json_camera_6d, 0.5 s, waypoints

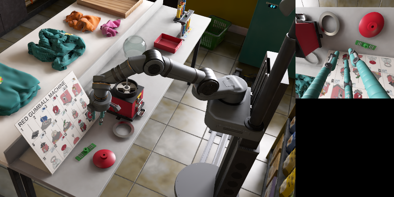R -247 100 1617, -16 56 81, 33 81 -49, 38. Base. Camera 1362, 8 -73 -68
{"arm": {"position": [-0.247, 0.100, 1.617], "rotation": [0.929, -0.191, 0.318, 0.333, 0.806, -0.489], "gripper": 0.038}, "base": [0.000, 0.000, 0.000]}

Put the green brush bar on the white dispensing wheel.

{"arm": {"position": [-0.293, 0.206, 1.580], "rotation": [0.594, -0.519, 0.615, 0.734, 0.663, -0.149], "gripper": 0.038}, "base": [0.000, 0.000, 0.000]}
